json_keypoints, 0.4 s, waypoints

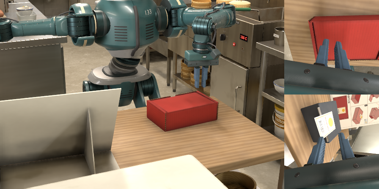R 394 -654 128, 88 14 -45, 45 3 89, 30. L 559 86 139, 0 0 -100, -15 -99 0, 14. Base. Camera 1891 -652 680, -87 34 -36, 36 93 0
{"right": {"points": [288.3, -670.8, 181.8, 382.9, -654.3, 105.7, 405.2, -652.9, 150.0]}, "left": {"points": [559.5, 85.8, 258.7, 556.5, 68.9, 138.7, 561.7, 102.5, 138.6]}, "base": [0.0, 0.0, 0.000]}

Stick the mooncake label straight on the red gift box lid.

{"right": {"points": [273.6, -661.4, 113.6, 385.7, -644.3, 67.4, 394.8, -643.6, 116.1]}, "left": {"points": [559.4, 85.5, 258.7, 556.3, 68.6, 138.7, 561.5, 102.2, 138.7]}, "base": [0.0, -0.1, 0.000]}
